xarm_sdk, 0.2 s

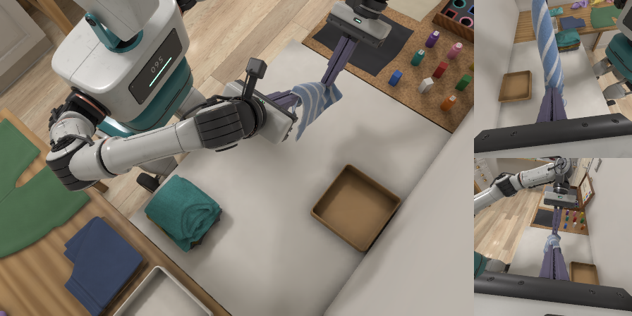R 526 14 382, 9 70 -71, 99 -13 -1, 2. L 552 168 255, -8 -64 -77, -99 13 0, 2. Base. Camera 692 -330 1065, -26 25 -93, 85 52 -10
right.set_servo_cartesian([525.8, 14.4, 382.2, -179.5, -45.1, 81.9])
right.set_gripper_position(13)
left.set_servo_cartesian([551.6, 168.0, 255.0, -179.7, -39.9, -97.9])
left.set_gripper_position(13)
base.move(0.0, 0.0, 0.0)

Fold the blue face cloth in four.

right.set_servo_cartesian([525.8, 15.3, 384.4, -179.5, -45.2, 81.9])
right.set_gripper_position(17)
left.set_servo_cartesian([551.1, 164.1, 251.4, -179.8, -39.9, -97.8])
left.set_gripper_position(11)
base.move(-0.1, 0.0, 0.0)
